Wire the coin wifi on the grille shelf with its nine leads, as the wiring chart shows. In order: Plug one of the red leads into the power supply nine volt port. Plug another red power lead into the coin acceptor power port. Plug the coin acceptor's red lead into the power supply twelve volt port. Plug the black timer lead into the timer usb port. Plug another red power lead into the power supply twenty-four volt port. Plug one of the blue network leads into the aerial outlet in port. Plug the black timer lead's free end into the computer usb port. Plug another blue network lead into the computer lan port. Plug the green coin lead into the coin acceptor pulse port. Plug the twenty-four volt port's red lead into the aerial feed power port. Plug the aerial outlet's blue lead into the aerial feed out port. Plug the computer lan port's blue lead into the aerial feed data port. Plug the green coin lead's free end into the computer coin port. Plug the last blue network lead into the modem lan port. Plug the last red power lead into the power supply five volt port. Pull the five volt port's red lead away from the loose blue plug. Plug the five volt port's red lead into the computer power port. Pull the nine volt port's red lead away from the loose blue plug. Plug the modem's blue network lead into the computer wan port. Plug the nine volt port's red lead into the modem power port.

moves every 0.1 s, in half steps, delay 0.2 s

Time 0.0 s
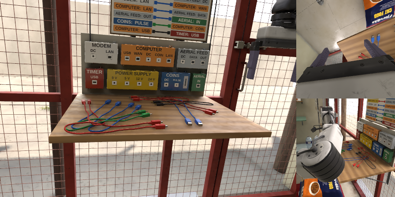C515 R583519372499600500400499502110e672480368

hold
B501500503
B503500511
B506501521
B509501532
B512501542
B515501551
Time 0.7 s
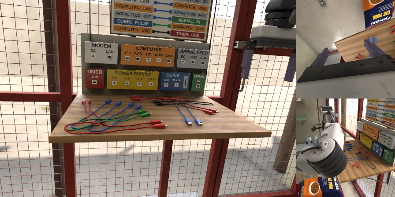C515 R577519372499600500400499498110e668480371

B517502559
B519503565
B520503570
B521503574
B521503577
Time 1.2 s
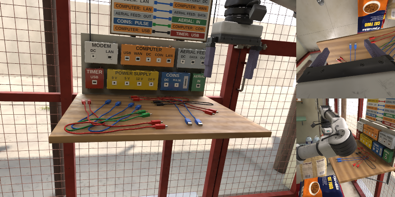C515 R548519368500600500403499477110e640480386

B522503577
B522503576
B521503574
B519503570
B518502564
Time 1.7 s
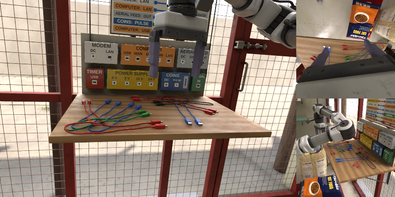C515 R512519354500600499413500450110e595480397

B516502558
B514502550
B512501541
B509501531
B506500521
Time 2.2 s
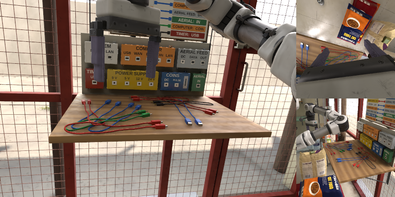C515 R488519336500600500426500432110e558480396

B503500510
hold
hold
hold
hold
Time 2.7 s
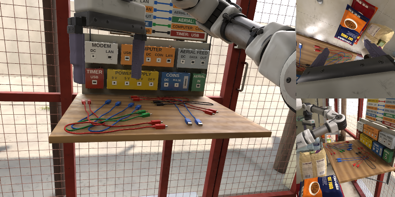C515 R483519332500600499430500428110e547480394

R503500503502486496460
R507500507503472489460
R510498518507454481460e479492492
R514496528510438475460e485474486
R523494541513428472460e501458483
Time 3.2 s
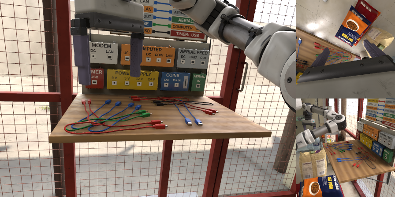C515 R484519333505600502441504419100e545480394

R528492555516424472465e513464488
R533490572516422472500e532468493
R538488587514422474500e553470496
R543486601514424474500e571478501
R548484610516426472500e584484500
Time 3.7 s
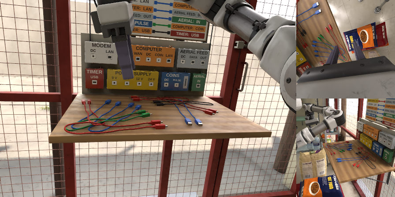C515 R491517348521595524509523403044e547472391

R549484617516430472500e598484495
R549482620517430471500e604494493
R548482619520430471500e608494486
R546482617524430470500e616488473
R542482613528430469500e615498469
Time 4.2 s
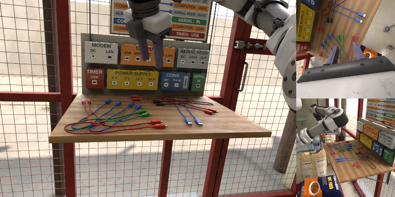C515 R503513379518584551573524436044e571468390

R539482605533430468500e612518469
R532482595535434471500e611528467
R528482582535442476500e605548470
R520486560528456483500e583550476
R511492539520470490500
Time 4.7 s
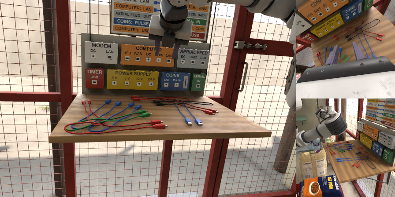C515 R514508407498563578600507497044e601471383

R505496520511484498500
hold
R500500500500498500500
hold
hold
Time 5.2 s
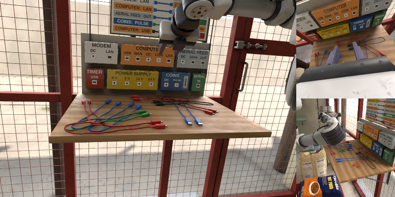C515 R516506414486553584599500517044e614479378

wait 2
R497482506507500502500
R495460512517500504500
R493434519525500504500
R490412525532500506500
R489394529538500506500e490496507
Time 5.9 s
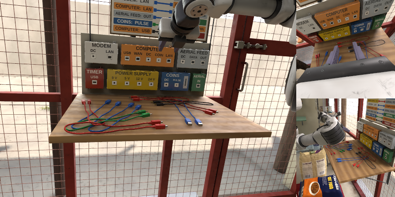C515 R515502416485548586599500517044e614477378

R488388532542502508500e487498509
R489394529545502508500e490496507
R490408522546500507500e492514512
R495440512541500506500e495520512
R497472506529500506500
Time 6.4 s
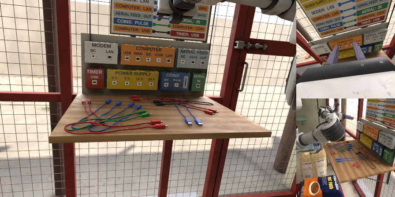C515 R512475423484514598599500516044e612474378

R497490500517498504500
hold
hold
hold
R500500500
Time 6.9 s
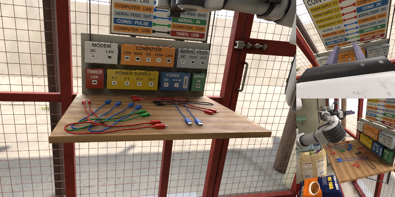C515 R511467425483492598598500517044e612477379

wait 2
R493516493496498498500
R484534482489494497500
R472558469480488496500
R460576458473482494500
R453592451468478491500
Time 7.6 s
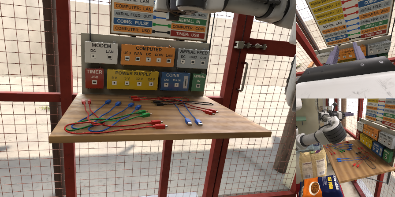C515 R509472422480497598598500520044e611478380

R450600445465476488500
R449604441463474485500
R448604439460472482500
R451604439457470479500e475528520
R452604438456470475500
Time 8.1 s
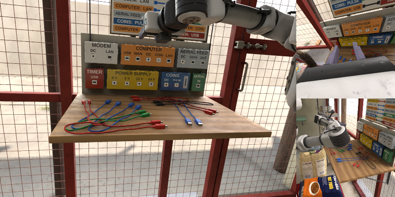C515 R497498408461530587591499541044e606486387

R452604435457470474500
R452604435463470474500
R454602437466472474500
R458598438469476474500
R462590443476478476500
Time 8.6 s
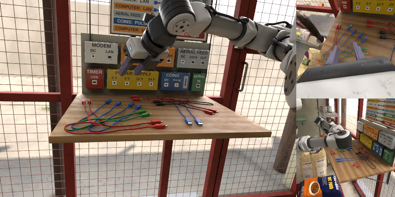C515 R484526390453568557577499564044e596493393

R467578449481482479500
R475558461487486485500
R483538475489490491500
R492520488
Re497496500
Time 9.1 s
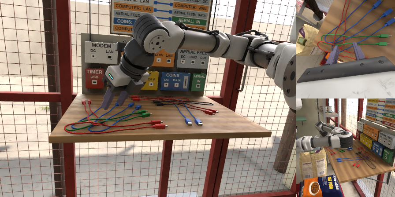C515 R475547377460585535565499576044e580500399

hold
hold
hold
R495498521501512501500
R485498546506526503500
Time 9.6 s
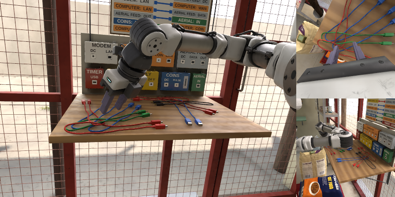C515 R475548376460585533564500577044e579500399

R476498575508546506500
R470496598511562509500
R469496609517576509500
R470494610519584507500
R472494606520580504500e397486493
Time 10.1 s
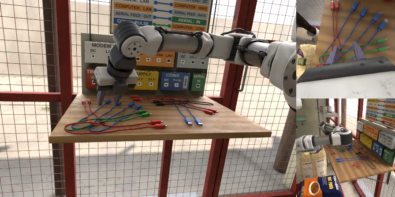C515 R469547395472581552588500547044e571499400

R475496598518568502500e404478487
R482496576514550501500e430470485
R487494552510532499500e447476486
R493496525504516499500
hold
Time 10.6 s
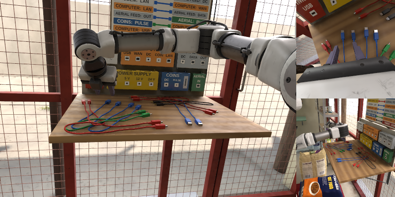C515 R462546419509572569599500488044e547495398

R500500500
hold
hold
R498510515500500500484
R500520533
R499532550500502500500
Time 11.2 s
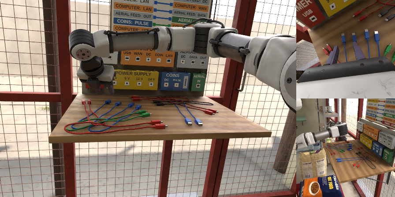C515 R462546422512571570599500484044e543494397

R500540559
R499544550
R500542533
R499534514
R500526503
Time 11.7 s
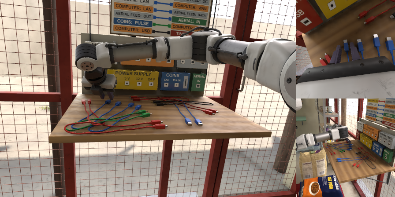C515 R461556434513571569598500482028e544499398

R500514500
hold
hold
R501506499499500499473
R501500499
hold
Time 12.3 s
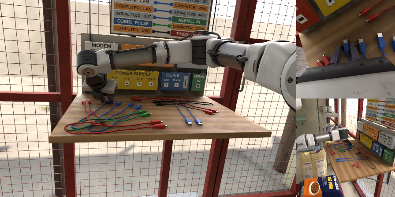C515 R461559435512570570598501482028e543502398

hold
hold
R500496500
R500480500
R497464494500498500500e500474497
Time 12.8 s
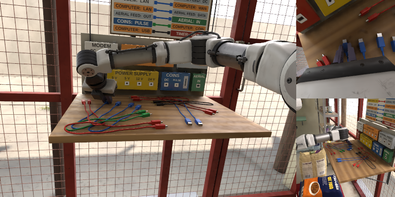C515 R461559435512570570598500482014e543502398

R482462474500488500500
R467470452500478500500
R464496449500472500500
R470522457500472500500
R483536478500482500500
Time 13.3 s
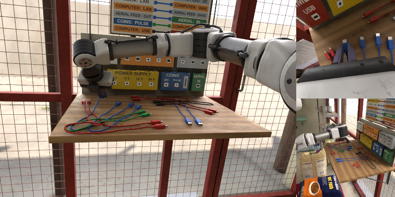C515 R457551428505570571600500494014e543497398

R493536493
R499522499
R500508500
hold
hold
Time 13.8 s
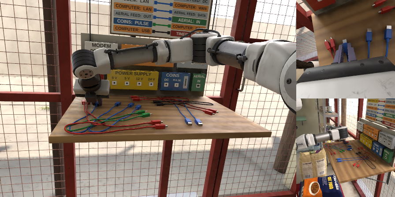C515 R454559424497570571600500504014e543500398

hold
R500500500500500500530
hold
hold
hold
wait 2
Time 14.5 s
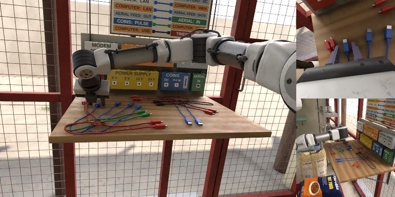C515 R454559424497570571600500504043e543500398

R501498499
R500484494
R498466489
R488452481500492500500e499468496
R479446473500486500500
R473458473500482500500
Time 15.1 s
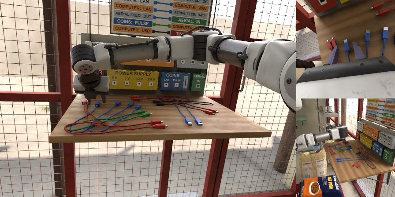C515 R453554422496570571600500505044e543499398

R473474479499482501500
R483490491500488500500
R494496497500496500500
hold
hold
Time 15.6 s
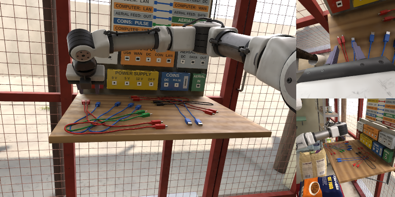C515 R448546417487570570598500518044e543493397

hold
R495508518500500500480
R487514539
R480522558500498500500
R477528570500496500500
R478534571500496500500
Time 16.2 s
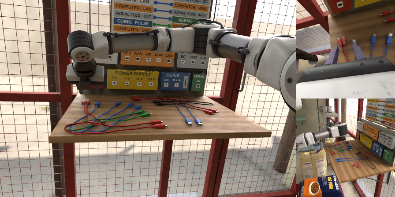C515 R446547421487570570598500518044e543495397

R480536561e486522499
R487536539500498500500e487514498
R496536517e494514500
R502522496e501512501
R505506479
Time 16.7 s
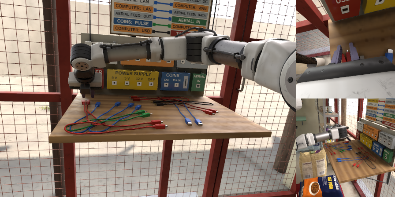C515 R441556437486571569598500521024e539500397

R507500469
R507502469
R504504475
R502508479
hold
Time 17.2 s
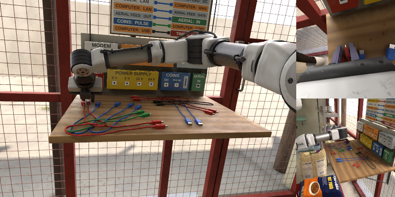C515 R442559432485570569598500521024e540502397

hold
R500506494
hold
hold
R502504490
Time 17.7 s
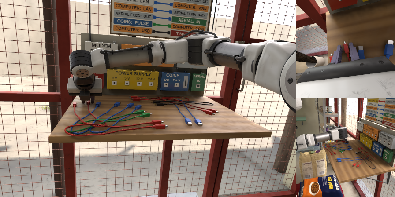C515 R443559430485570570598500520024e540502397

R501500486
R501500489
hold
hold
hold
